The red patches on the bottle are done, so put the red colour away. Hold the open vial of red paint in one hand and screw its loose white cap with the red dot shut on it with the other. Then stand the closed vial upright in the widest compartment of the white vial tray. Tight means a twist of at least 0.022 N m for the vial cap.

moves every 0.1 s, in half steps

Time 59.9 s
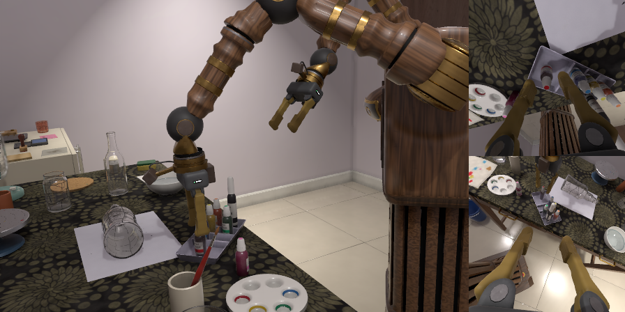C514 R526546498443568453437501578050e592445550 L475586445504600501465500594040e528474447

L503424498501500502500
L508404498501500506500
L514394496504500514500
L523400495505500523500
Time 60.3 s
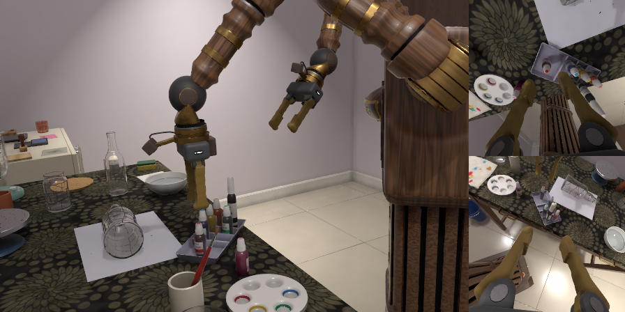C514 R526546498443568453437501578050e592445550 L476570444498600502465497594040e535464446

L527414495504500530500
L527436495504500530500
L523454495504500526500
L515472498502500515500
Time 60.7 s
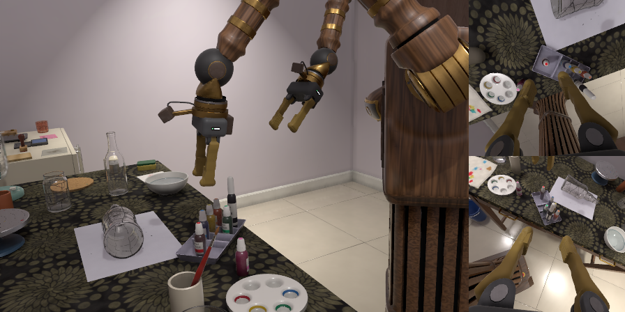C514 R526546498443568453437501578050e592445550 L480559444481598505466489593040e547451443

hold
hold
L503498498
hold
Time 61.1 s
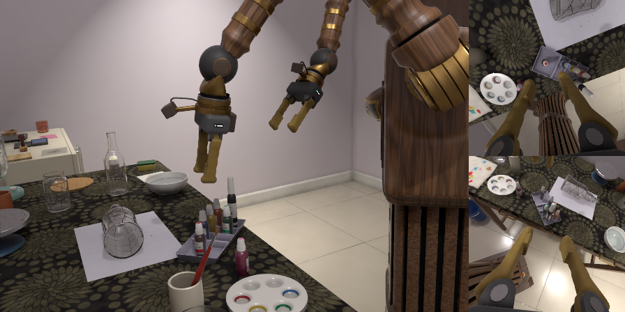C514 R526546498443568453437501578050e592445550 L481558444480598505466488593040e549449442

hold
hold
hold
hold
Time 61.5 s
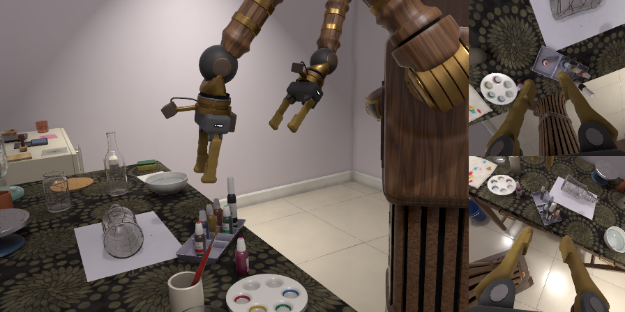C514 R526546498443568453437501578050e592445550 L481558444480598505466488593040e549449442

hold
hold
hold
hold
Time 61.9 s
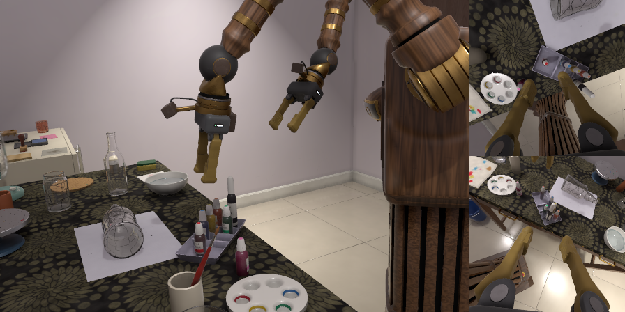C514 R526546498443568453437501578050e592445550 L481558444480598505466488593040e549449442

done
